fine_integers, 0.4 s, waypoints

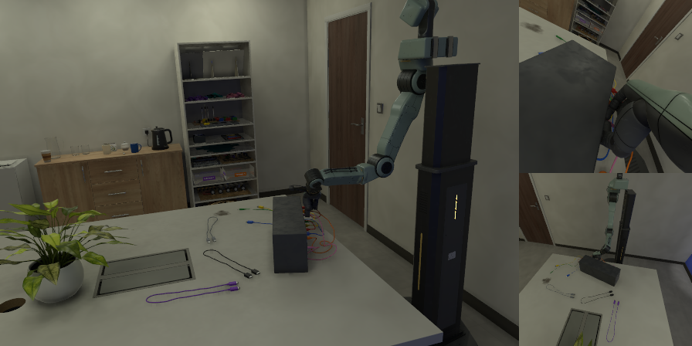R 275 466 864, 5 7 -100, 81 -58 0, 0, tips 21 44 128, 25 65 131, 8 54 76, -13 52 68. Base. Camera -1239 1452 1574, 87 -42 -26, -45 -89 -5
27507,46617,86431,-27517,-14157,-1187,0,2115,4422,12831,2492,6502,13061,842,5446,7557,-1337,5185,6769,0,0,0

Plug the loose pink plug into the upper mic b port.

28013,47367,86505,-27537,-13962,-1156,0,2670,7011,11274,3183,3802,10660,844,5455,7539,-1336,5193,6771,18,1,-6
